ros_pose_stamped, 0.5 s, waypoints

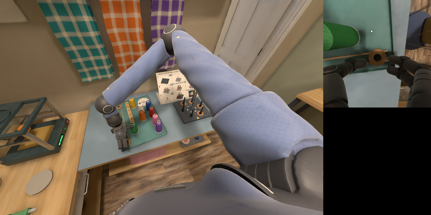R 546 105 49, 1 -1 -100, -99 11 -1, 50, tips 0 -37 161, 15 36 162, -15 36 162. Base. Camera 133 -27 764, 65 -21 -73, -31 -95 0
pose: {position: {x: 0.5465, y: 0.1048, z: 0.0489}, orientation: {x: 0.667, y: -0.745, z: 0.005, w: 0.001}}
gripper: {position: 0.0505}
thumb: {thumb_x: 0.0000, thumb_y: -0.0370, thumb_z: 0.1610}
index: {index_x: 0.0152, index_y: 0.0360, index_z: 0.1620}
middle: {middle_x: -0.0152, middle_y: 0.0359, middle_z: 0.1620}
base: {forward: 0.0000, left: 0.0000, turn_left: 0.000}

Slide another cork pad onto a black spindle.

pose: {position: {x: 0.5465, y: 0.1041, z: 0.0177}, orientation: {x: 0.670, y: -0.743, z: 0.004, w: 0.002}}
gripper: {position: 0.0506}
thumb: {thumb_x: 0.0000, thumb_y: -0.0366, thumb_z: 0.1615}
index: {index_x: 0.0152, index_y: 0.0360, index_z: 0.1621}
middle: {middle_x: -0.0152, middle_y: 0.0360, middle_z: 0.1621}
